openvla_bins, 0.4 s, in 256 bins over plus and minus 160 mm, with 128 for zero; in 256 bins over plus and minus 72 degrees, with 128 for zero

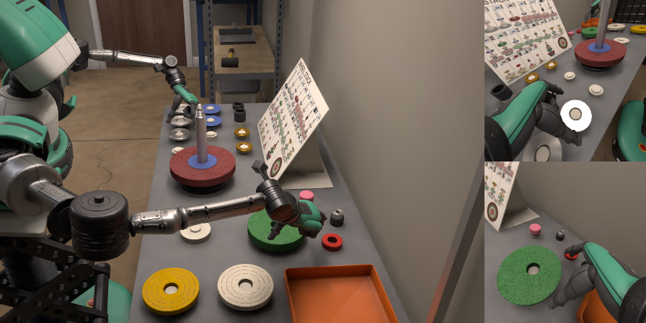R 124 163 1078, -14 63 77, 91 -21 35, 96, tips 15 -12 123, 24 105 124, 6 106 125, -10 40 66, -21 39 60. L -214 -137 1600, -21 97 10, -90 -23 36, 68, tips 15 10 124, 15 -103 125, 6 -44 74, -10 -40 66, -21 -39 60. Base. Camera 1574, 0 -85 -53

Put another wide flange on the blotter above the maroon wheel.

128 128 128 128 128 128 255 128 128 128 128 128 128 128 128 128 128 128 128 128 128 128 122 153 130 128 128 128 180 128 128 128 128 128 128 128 128 128 128 128 128 128 128 128 128 128 128
